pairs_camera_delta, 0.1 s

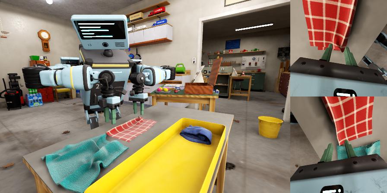R -170 118 675, 2 98 18, 80 9 -60, 38. L -40 98 849, 2 98 17, -84 -7 53, 38. Base. Camera 302, -2 -98 -18

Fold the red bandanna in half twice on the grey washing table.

R: position x=-3 y=+3 z=-4 rotation rx=-0.1 ry=-4.0 rz=-0.2 | L: position x=-2 y=+2 z=+7 rotation rx=+0.4 ry=-4.4 rz=-0.7 | base forward=+0 left=+0 turn_left=+0.0
